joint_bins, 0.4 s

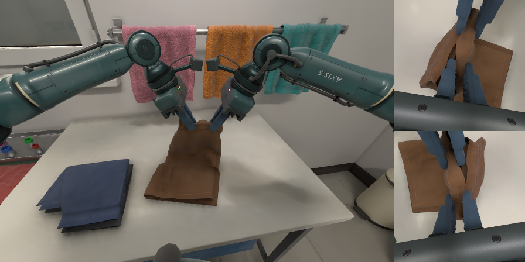R joints 95 49 -76 109 -77 78 -17, 456 -114 944, 16 44 -89, 98 -21 8, 11. L joints 96 17 -78 85 106 -79 -34, 471 -54 944, -2 -45 -89, -98 21 -8, 12. Torso joints 245. Base. Camera 115 -13 1187, 79 -12 -60, -15 -99 0

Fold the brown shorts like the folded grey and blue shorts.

126 122 128 106 128 131 112 13 127 115 129 97 127 123 110 15 128 108 133 128
